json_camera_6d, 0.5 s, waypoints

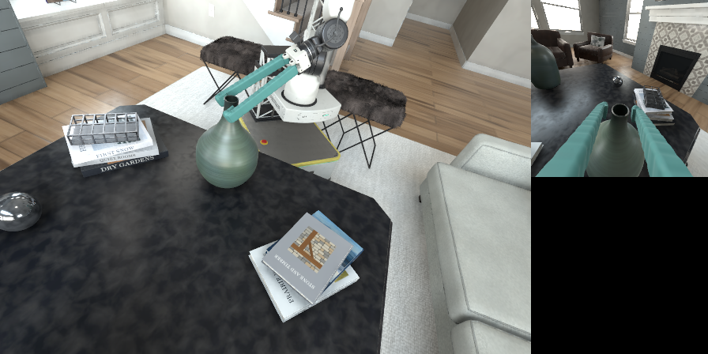R -131 -241 916, -84 54 10, -37 -70 61, 76. Camera 1286, 16 -70 -70
{"arm": {"position": [-0.131, -0.241, 0.916], "rotation": [-0.398, -0.474, -0.786, -0.374, -0.698, 0.611], "gripper": 0.076}}

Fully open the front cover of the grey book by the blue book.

{"arm": {"position": [-0.101, -0.257, 0.912], "rotation": [-0.398, -0.474, -0.785, -0.374, -0.698, 0.611], "gripper": 0.100}}
